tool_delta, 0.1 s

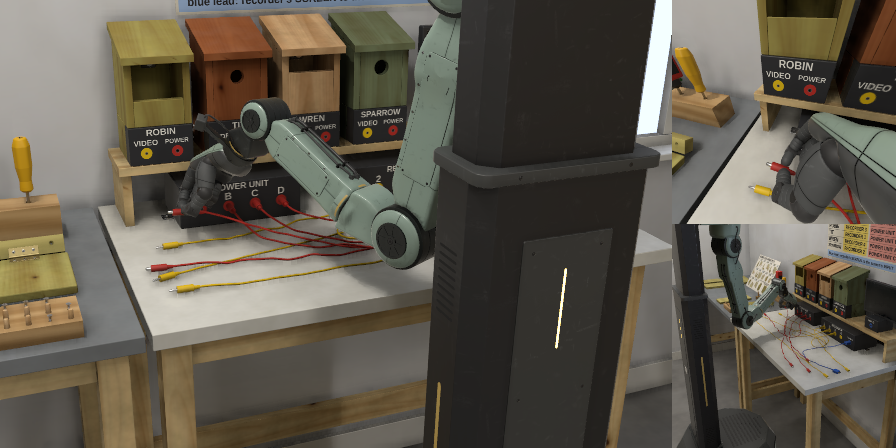R -278 574 1516, -45 85 -26, -34 11 94, 0, tips 22 42 129, 25 67 131, 8 54 76, -14 52 68. Base. Camera 630, 1 36 93, 100 -1 0

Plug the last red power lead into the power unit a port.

R500500500500500500501t501505498i501495497m500500500r500500500 B503500500
